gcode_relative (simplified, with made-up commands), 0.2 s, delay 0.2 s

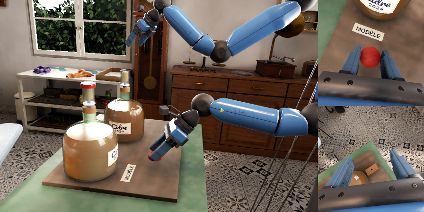R 757 -287 410, 58 -28 -76, -43 -90 0, 80. L 587 156 90, 64 9 -77, 15 -99 1, 43. Base. Camera 517 861 483, 9 -95 -31, -99 -11 5

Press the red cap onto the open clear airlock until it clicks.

T2 G91 G1 X10.6 Y-29.4 Z32.8 A0.1 B0.0 C-2.1 S33.8
